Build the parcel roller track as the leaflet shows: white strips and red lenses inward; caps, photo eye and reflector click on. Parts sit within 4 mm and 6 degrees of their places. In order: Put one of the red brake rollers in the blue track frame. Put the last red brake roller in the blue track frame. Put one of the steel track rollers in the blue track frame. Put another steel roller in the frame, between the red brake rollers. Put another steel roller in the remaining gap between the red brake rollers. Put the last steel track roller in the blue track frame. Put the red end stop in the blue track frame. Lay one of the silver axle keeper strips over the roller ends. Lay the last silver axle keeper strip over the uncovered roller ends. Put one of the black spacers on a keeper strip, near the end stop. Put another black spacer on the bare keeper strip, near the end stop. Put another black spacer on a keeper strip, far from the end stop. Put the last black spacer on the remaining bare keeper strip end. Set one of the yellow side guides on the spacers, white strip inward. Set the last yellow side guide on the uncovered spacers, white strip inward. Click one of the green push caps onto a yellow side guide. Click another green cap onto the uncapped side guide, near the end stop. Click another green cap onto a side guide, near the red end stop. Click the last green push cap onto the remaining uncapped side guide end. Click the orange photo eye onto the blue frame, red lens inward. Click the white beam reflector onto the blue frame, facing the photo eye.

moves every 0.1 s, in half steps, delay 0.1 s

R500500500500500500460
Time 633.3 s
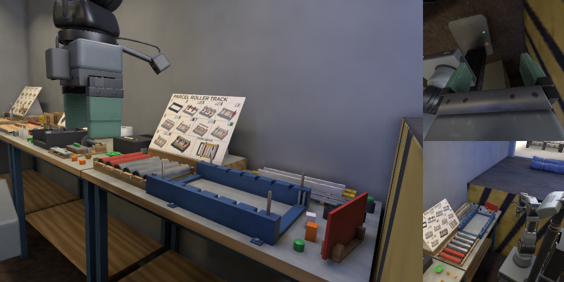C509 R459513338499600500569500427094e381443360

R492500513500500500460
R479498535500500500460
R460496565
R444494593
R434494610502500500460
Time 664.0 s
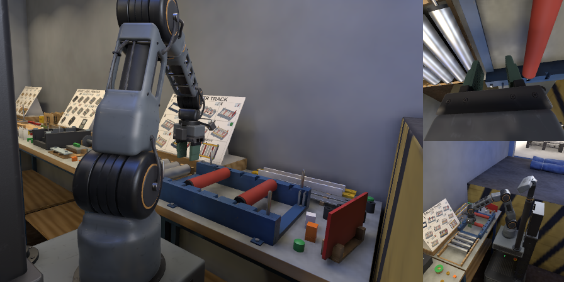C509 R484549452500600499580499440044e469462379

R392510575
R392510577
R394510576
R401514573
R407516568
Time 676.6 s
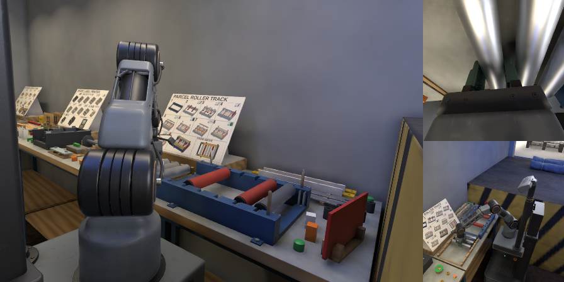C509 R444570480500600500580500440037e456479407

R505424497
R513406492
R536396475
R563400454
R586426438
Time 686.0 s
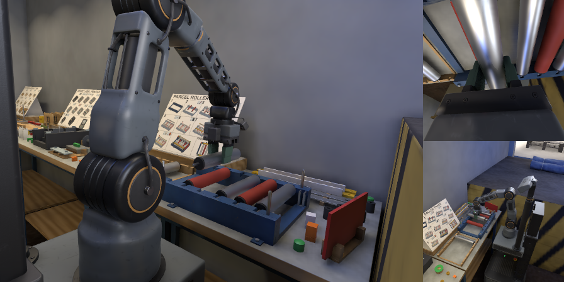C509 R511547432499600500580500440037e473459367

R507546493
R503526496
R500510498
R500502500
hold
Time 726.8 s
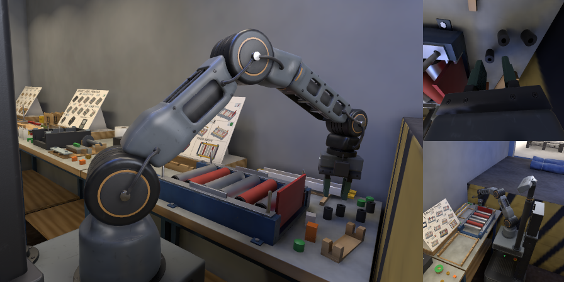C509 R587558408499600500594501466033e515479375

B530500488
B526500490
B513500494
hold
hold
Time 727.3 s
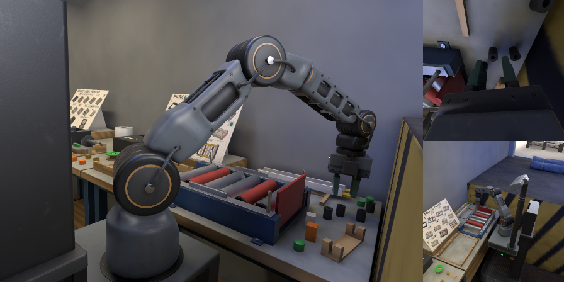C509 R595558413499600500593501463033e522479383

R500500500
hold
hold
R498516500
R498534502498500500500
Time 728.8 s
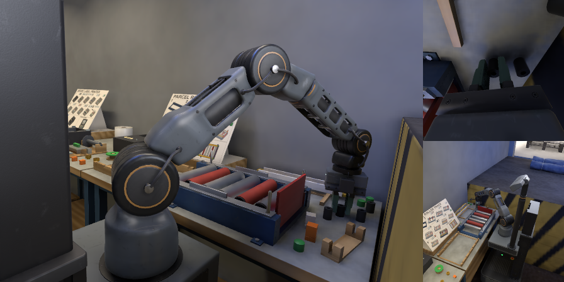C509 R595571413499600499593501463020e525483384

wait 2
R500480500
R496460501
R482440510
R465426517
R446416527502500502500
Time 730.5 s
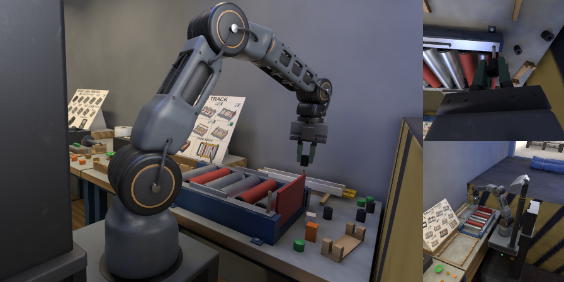C509 R571540425499600500593501463020e503466381

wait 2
R500504500
R502510500
R502512500
R500512500
R500512500
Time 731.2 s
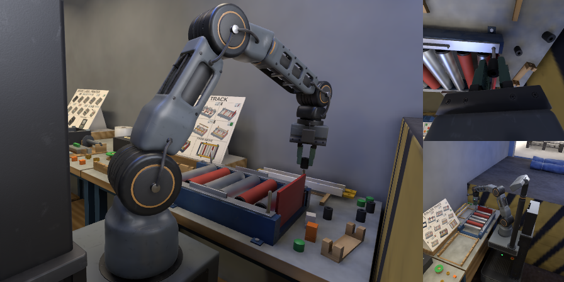C509 R571542425499600500593501463020e503466382

R500514500
R500520500
R500526500
R500532500
R500534500
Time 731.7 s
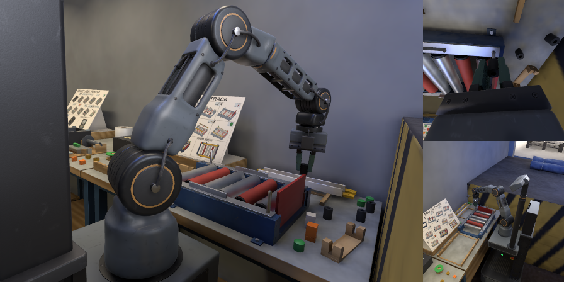C509 R571547425499600500593501463020e504467382

R500530500
R500526500
R500520500
R500512500
hold
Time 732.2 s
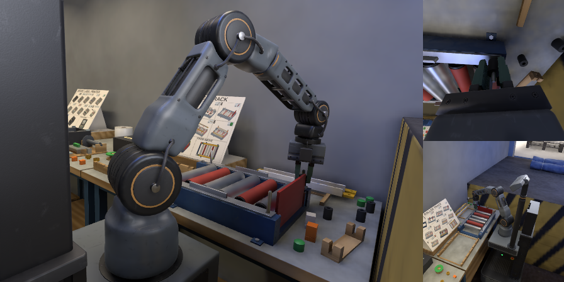C509 R571555425499600500593501463020e507469384

hold
hold
R500500500500500500511
hold
hold
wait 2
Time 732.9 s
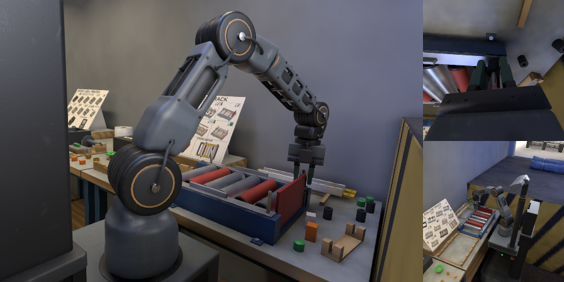C509 R571555425499600500593501463026e507469384

hold
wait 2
R500478500
R500452498
R505436491502502500500
R515438478502506500500
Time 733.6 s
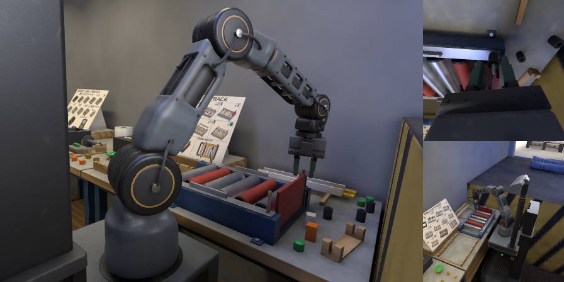C509 R571550425499600500593501463031e505468383

R538466449500514500500
R555500425498522500500
R551546428498526502500
R536576449500524500500
R518582472500518500500
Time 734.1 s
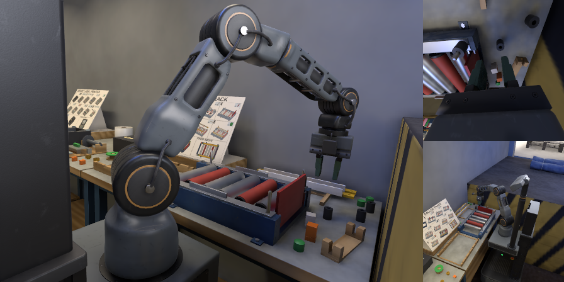C509 R582548410499600500585501447031e508468378

R508568489500514500500
R502548498
R500530500
R498514500
hold
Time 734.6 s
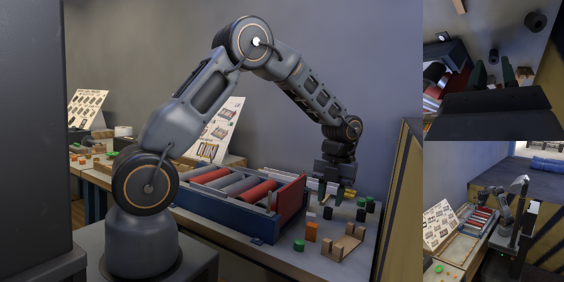C509 R583562407499600501580502440031e515472379

hold
hold
R502510500498500498500
R502522500
R500528500498500500500
R500528500
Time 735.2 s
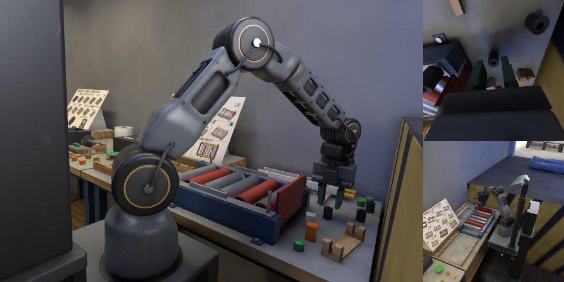C509 R583565407500600500580500441031e515473379

R500524500
R500518500500500500469
R500510500
R498504500
hold
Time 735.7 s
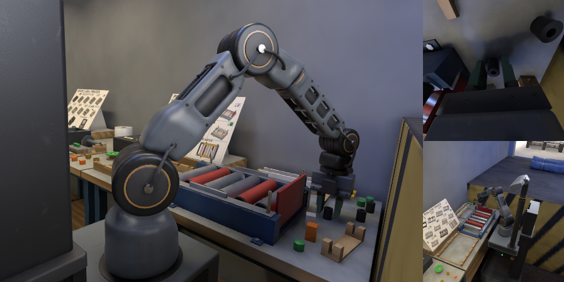C509 R583570407500600499580500441031e518475380

R500500500
hold
hold
hold
hold
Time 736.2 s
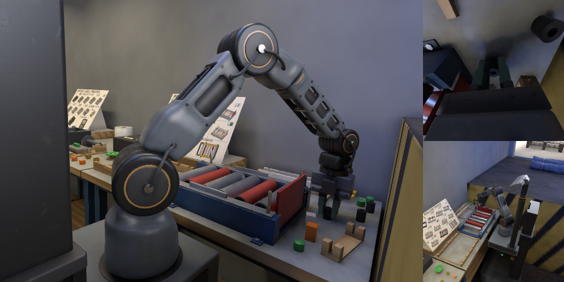C509 R583571407500600499580500441021e518475380

R500480500
R498456500
R491432495502504500500
R480416487502508500500
R455412473500510502500
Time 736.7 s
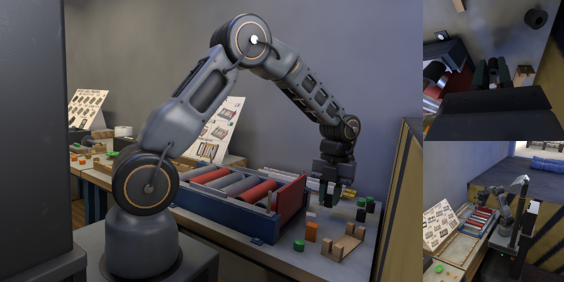C509 R582559406500600500579500439021e514471379

R433416458500512502500
R417432446500514502500
R408450440500516502500
R402464439500516502500
R398474437500516502500
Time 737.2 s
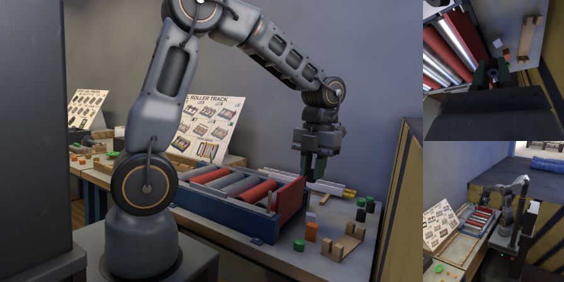C509 R561541393500600501571501429021e490460368

R404482438498514502500
R413486443498510502500
R428496455500508502500
R444506466500506500500
R471514480
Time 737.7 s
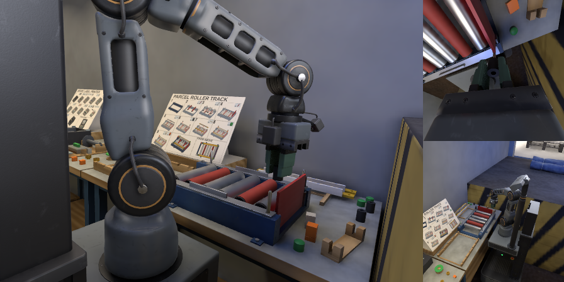C509 R539537380500600501563501422021e463458359

R489516492
R498512500
R500504500
hold
hold
hold
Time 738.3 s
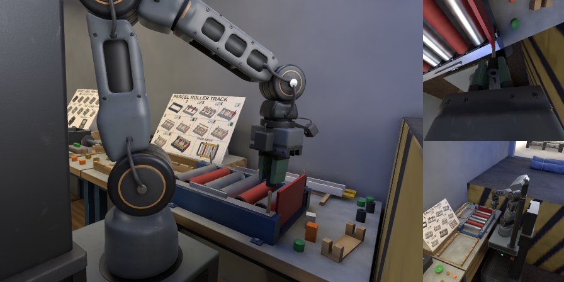C509 R535540377500600501562501422021e459458359

R498506500
R498512500498500500500
R500514500
R500512500
R500512500
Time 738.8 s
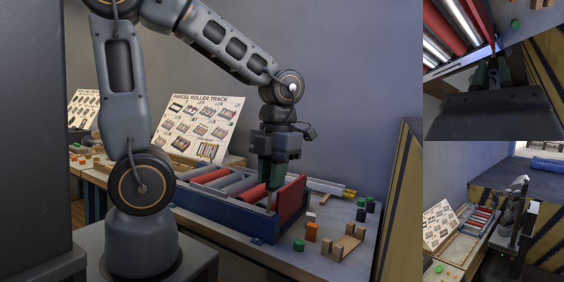C509 R535542377500600500562500422021e460458359

R500514500
R500520500
R500526500
R500530500
R500534500
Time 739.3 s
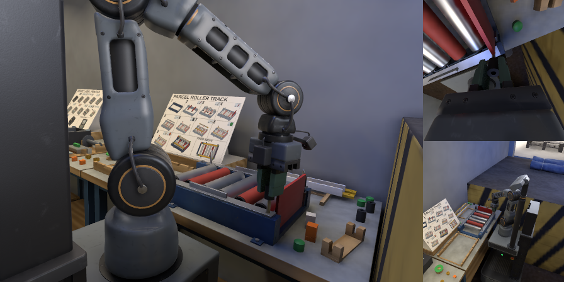C509 R535548377500600500562500422021e462458359

R500532500
R500526500
R500518500
R500512500
hold
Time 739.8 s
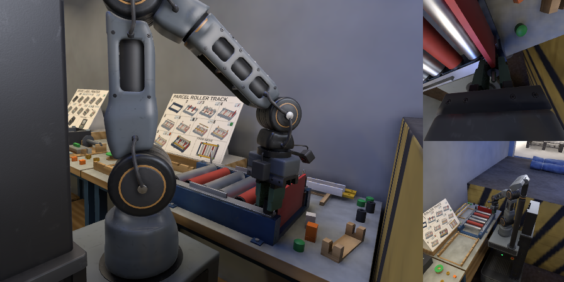C509 R535555377500600500562500422021e467457361

hold
hold
R500502500500500502511
hold
hold
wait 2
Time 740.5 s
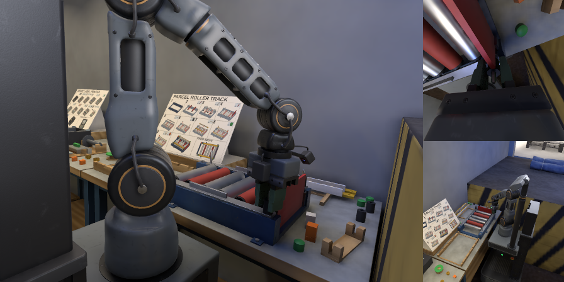C509 R535555377499600500562500422029e468457361

hold
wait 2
R500476500
R502454502
R513442506502504500500
R534442515502508500500
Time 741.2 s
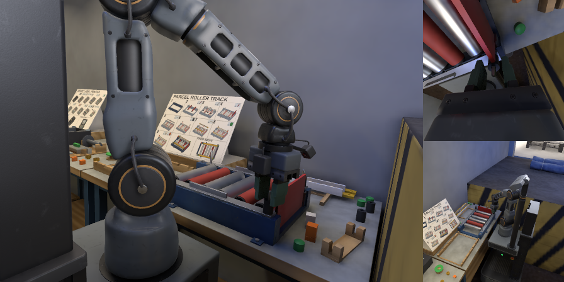C509 R535550377499600500562500422032e464458360

R570462532502516498500
R600486547503526496500
R620502554503534494500
R622508554503540492500
R620512552503542490500
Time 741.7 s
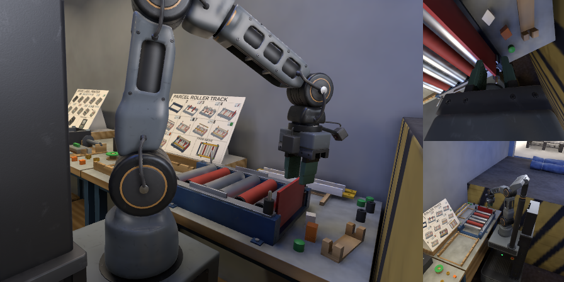C509 R556542387502600502546501411032e481458364

R620516552503544490500
R618522553503544490500
R616530551501542492500
R609540546501536492500
R594552538501530492500
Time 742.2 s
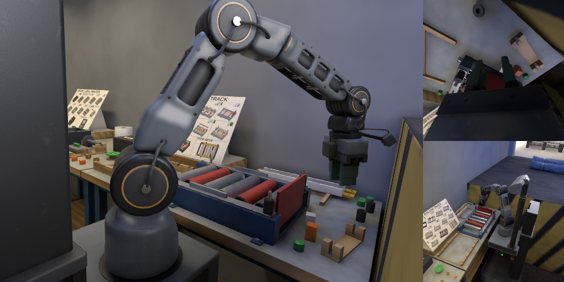C509 R585545399509600501511501401032e509468374

R565558525501522494500
R542558514499514496500
R521544505501508496500
R508528501
R502512498
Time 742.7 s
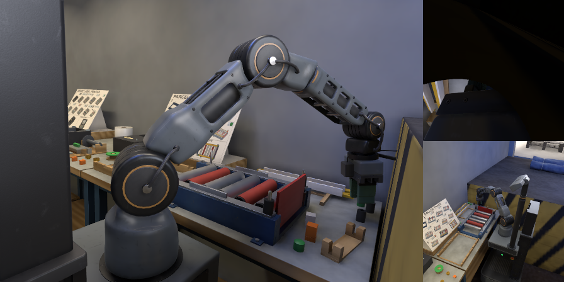C509 R605560407513599499489500401032e524480381

hold
hold
hold
R502512498498500500500
R502524498
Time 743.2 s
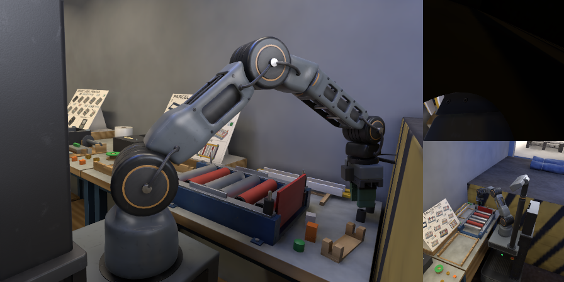C509 R605562407514599499488501401032e524480381

R504530499
R504530499
R504526499
R502520500500500500469
R500510500
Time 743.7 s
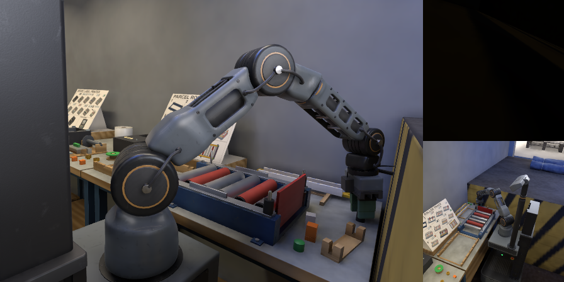C509 R606570406514599498488500401032e527483381

R500504500
hold
hold
hold
R500500500
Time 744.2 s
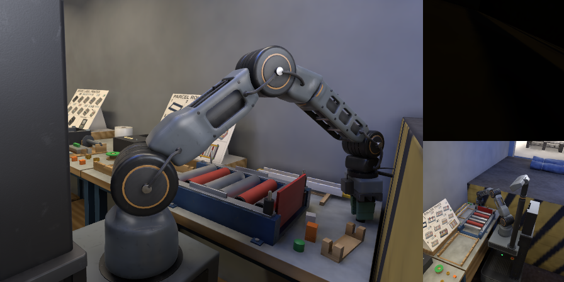C509 R606571406514599498488500401021e528484382

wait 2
R498478500
R496450501500498500500
R489418507500490500500
R478400513500482500500
R456394528500476500500
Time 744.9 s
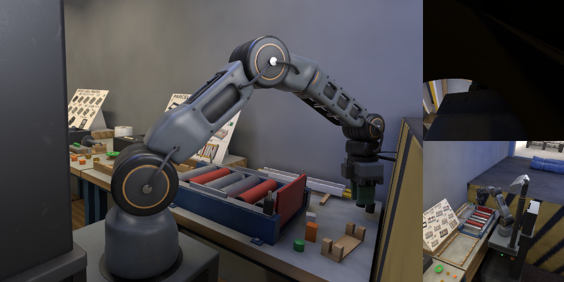C509 R604557407514599499494500400021e524480381

R433402543500470500500
R413424556500466500500
R400448566500462502500
R392472573500460502500
R388488575500458502500
